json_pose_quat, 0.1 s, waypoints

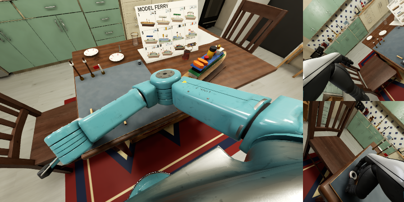R 435 135 5, 0 0 -100, 98 22 0, 10, tips 17 29 106, 18 65 108, 6 43 64. L 417 380 400, 0 0 -100, -100 0 0, 96, tips 15 12 123, 21 -106 124, 4 -106 125. Base. Head -26 54. Camera 202 -32 440, 52 -25 -81, -43 -90 0
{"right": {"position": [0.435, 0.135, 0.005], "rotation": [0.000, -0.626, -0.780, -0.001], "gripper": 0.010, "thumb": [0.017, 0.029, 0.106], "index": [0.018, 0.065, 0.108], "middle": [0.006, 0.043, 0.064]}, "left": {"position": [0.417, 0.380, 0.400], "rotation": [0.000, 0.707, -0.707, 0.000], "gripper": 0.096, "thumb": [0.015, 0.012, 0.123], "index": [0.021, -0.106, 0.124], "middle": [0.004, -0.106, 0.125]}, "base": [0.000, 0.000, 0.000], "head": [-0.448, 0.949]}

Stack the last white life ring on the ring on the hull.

{"right": {"position": [0.443, 0.031, 0.074], "rotation": [0.000, -0.588, -0.809, 0.000], "gripper": 0.000, "thumb": [0.017, 0.031, 0.105], "index": [0.019, 0.060, 0.106], "middle": [0.006, 0.044, 0.063]}, "base": [0.000, -0.001, 0.000], "head": [-0.446, 0.950]}
